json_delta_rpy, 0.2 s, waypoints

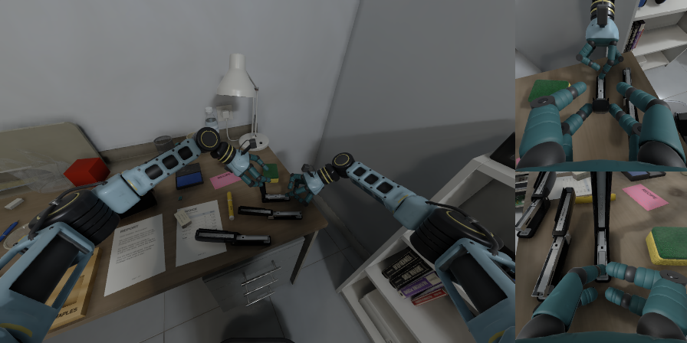R 575 -119 30, -5 79 -61, 100 7 0, 0, tips 1 1 132, 19 13 105, -19 13 106, -19 -12 106. L 569 -16 131, 5 -73 -68, -100 -7 0, 40, tips 19 28 131, 19 -28 131, -19 -19 133, -19 19 133. Base. Head 0 42. Camera 138 -1 543, 74 0 -67, 0 -100 0

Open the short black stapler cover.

{"right": {"position": {"x": -0.3, "y": 0.0, "z": -1.3}, "rotation": {"roll": -0.1, "pitch": 0.0, "yaw": 0.0}, "thumb": {"thumb_x": -1.3, "thumb_y": -2.6, "thumb_z": 0.4}, "index": {"index_x": 0.0, "index_y": 0.1, "index_z": -0.1}, "middle": {"middle_x": 0.0, "middle_y": 0.4, "middle_z": -0.5}, "ring": {"ring_x": 0.0, "ring_y": -0.1, "ring_z": -0.1}}, "left": {"position": {"x": -2.0, "y": 32.8, "z": -16.9}, "rotation": {"roll": 4.0, "pitch": 0.3, "yaw": -0.5}, "thumb": {"thumb_x": 0.0, "thumb_y": -0.5, "thumb_z": 0.0}, "index": {"index_x": 0.0, "index_y": -0.2, "index_z": 0.0}, "middle": {"middle_x": 0.0, "middle_y": 7.9, "middle_z": -2.1}, "ring": {"ring_x": 0.0, "ring_y": -7.5, "ring_z": -2.1}}, "head": {"pan": 0.1, "tilt": 0.0}}
